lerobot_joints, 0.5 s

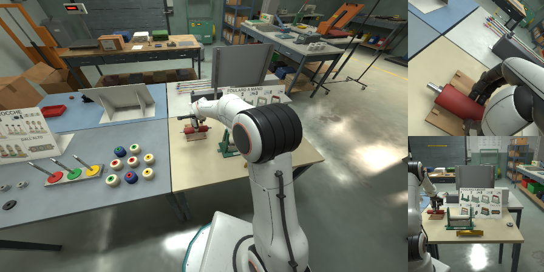R joints -38 30 94 -20 23 15, 615 444 897, 0 0 -100, 87 50 0, 36, tips 22 38 176, 34 96 177, 10 96 178, -14 59 80, -31 59 73. Torso joints 477. Base. Camera 17 184 1542, 63 21 -74, 32 -95 0
{"j1.pos": -38.5, "j2.pos": 29.9, "j3.pos": 93.8, "j4.pos": -20.4, "j5.pos": 23.4, "j6.pos": 14.8, "grip.pos": 27, "thumb_x.pos": 21.9, "thumb_y.pos": 38.2, "thumb_z.pos": 176.1, "index_x.pos": 33.6, "index_y.pos": 95.9, "index_z.pos": 177.4, "middle_x.pos": 9.7, "middle_y.pos": 96.0, "middle_z.pos": 177.5, "ring_x.pos": -14.2, "ring_y.pos": 58.7, "ring_z.pos": 80.5, "little_x.pos": -30.7, "little_y.pos": 59.1, "little_z.pos": 72.9, "t1.pos": 477.3, "forward.pos": 0.0, "left.pos": 0.0, "turn_left.pos": 0.0}

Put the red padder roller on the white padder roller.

{"j1.pos": -33.4, "j2.pos": 18.1, "j3.pos": 96.5, "j4.pos": -12.4, "j5.pos": 33.1, "j6.pos": -2.0, "grip.pos": 16, "thumb_x.pos": 24.5, "thumb_y.pos": 68.5, "thumb_z.pos": 166.8, "index_x.pos": 31.9, "index_y.pos": 80.7, "index_z.pos": 173.3, "middle_x.pos": 8.7, "middle_y.pos": 79.7, "middle_z.pos": 171.4, "ring_x.pos": -14.1, "ring_y.pos": 60.6, "ring_z.pos": 79.0, "little_x.pos": -30.2, "little_y.pos": 59.0, "little_z.pos": 72.7, "t1.pos": 477.6, "forward.pos": 0.0, "left.pos": -0.2, "turn_left.pos": 0.0}
